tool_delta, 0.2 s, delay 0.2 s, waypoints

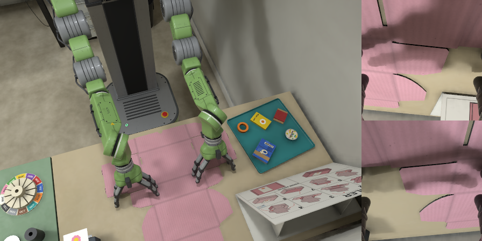R -153 1021 252, 16 91 -39, 96 -6 26, 126, tips 18 -75 146, 18 74 147, -18 74 147, -18 -74 147. L 134 1020 345, 9 90 -42, 93 6 35, 126, tips 18 74 147, 18 -74 147, -18 -74 147, -18 74 147. Base. Camera 1826, 1 88 48, 100 -1 0

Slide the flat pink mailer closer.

R550490477499499500500t501503501r500500500 L551494478500500500500t500500500 B500500500
